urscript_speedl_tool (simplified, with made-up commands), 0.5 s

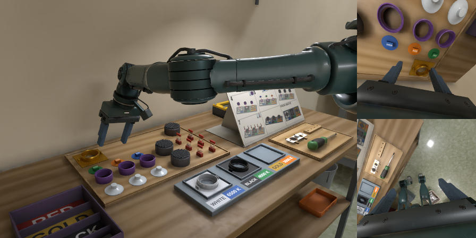R 714 136 835, 0 100 0, 100 0 -8, 110. L -191 369 756, -32 95 2, -69 -22 -69, 70. Base. Camera 447, 1 37 93, 100 -1 0

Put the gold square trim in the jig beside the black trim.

right: speedl(in_tool([0.000, 0.000, 0.000, 0.00, 0.00, 0.00]), a=5)
right: rq_move(0)
left: speedl(in_tool([-0.090, 0.066, 0.094, 0.04, -0.20, -1.08]), a=5)
left: rq_move(92)
set_base([0.000, 0.000, 0.000])
